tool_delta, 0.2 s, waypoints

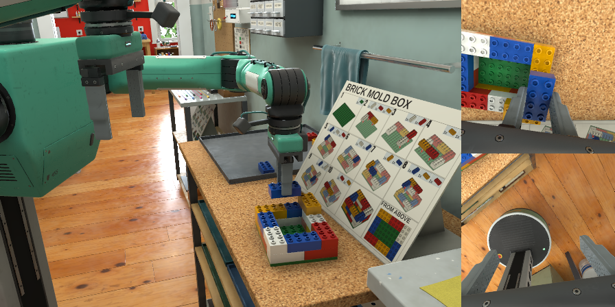R -167 145 584, 0 100 0, -18 0 -98, 110. L 96 356 789, -1 100 1, -11 -1 99, 30. Base. Camera 451, -2 33 94, 100 5 0

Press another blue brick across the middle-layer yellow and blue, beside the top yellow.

R500500500500500500500 L500500500500500500470 B500500500
